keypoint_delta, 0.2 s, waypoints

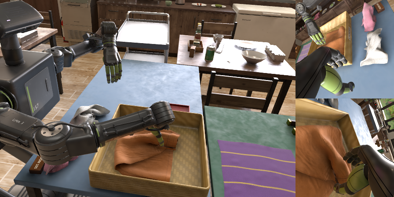R 64 579 682, 28 95 15, -35 -4 93, 66, tips 15 6 124, 21 88 126, 4 87 125, -12 87 121, -27 84 111. L -157 498 993, 0 100 1, -26 -1 97, 52, tips 15 -14 124, 21 -80 125, 4 -80 125, -12 -81 122, -28 -83 109. Base. Camera 667, 3 52 85, 100 -5 0

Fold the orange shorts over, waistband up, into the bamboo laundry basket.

R499500496501498509507498495t500504500i500496500m500495500r500495500l499500498 L500500500501500496499500504t500500500i500500500m500500500r500500500l500500500
